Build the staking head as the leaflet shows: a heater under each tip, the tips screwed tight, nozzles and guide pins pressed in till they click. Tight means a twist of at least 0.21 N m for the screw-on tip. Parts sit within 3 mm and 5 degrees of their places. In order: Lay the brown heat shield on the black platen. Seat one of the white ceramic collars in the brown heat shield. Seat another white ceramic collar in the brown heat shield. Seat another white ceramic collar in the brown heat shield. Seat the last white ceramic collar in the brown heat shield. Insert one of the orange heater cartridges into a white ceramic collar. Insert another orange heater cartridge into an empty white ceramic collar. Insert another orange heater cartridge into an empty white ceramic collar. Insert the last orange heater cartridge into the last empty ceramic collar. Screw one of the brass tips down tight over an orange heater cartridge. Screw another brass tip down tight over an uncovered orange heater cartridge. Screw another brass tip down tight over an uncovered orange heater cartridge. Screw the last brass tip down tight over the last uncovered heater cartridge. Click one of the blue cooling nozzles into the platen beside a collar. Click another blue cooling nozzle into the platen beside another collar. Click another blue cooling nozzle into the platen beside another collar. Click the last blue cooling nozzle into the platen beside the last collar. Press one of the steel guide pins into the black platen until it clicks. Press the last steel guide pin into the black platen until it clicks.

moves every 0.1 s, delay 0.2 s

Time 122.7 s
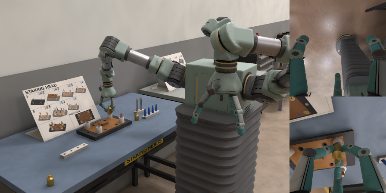C517 R444654673501600500600499501020t500482645i516509645m485509645e456553619 L556584448500600500401500515142t500582647i571459647m429459647e624541457

R501499500500556500500
R501499500501556500500
R501499500501556500500
R501499500501556500500
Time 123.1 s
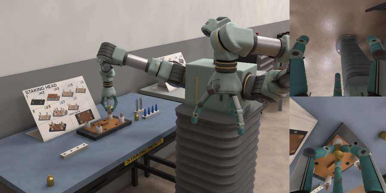C517 R444654673500600500585500447020t500482645i516509645m485509645e454559615 L556584448500600500401500515142t500582647i571459647m429459647e624541457

R502500500500556500500
R502499501500556500500m523481482
R502499501500557501500
R502499501500557500500
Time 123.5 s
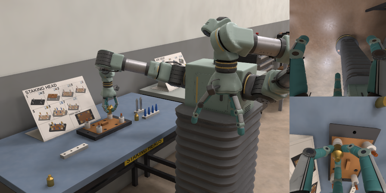C517 R444654673501600501537500407020t500482645i516509645m485509645e452566610 L556584448500600500401500515142t500582647i571459647m429459647e624541457

R502499500500556500500
R502499500500556500500
R502499500501556500500
R502499500501556500500
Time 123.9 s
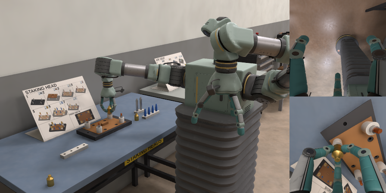C517 R444654673501600500474500404020t500482645i516509645m485509645e450574607 L556584448500600500401500515142t500582647i571459647m429459647e624541457

R502499500500556500500
R502499500500557500500
R502499500500557500500
R502500500500556500500
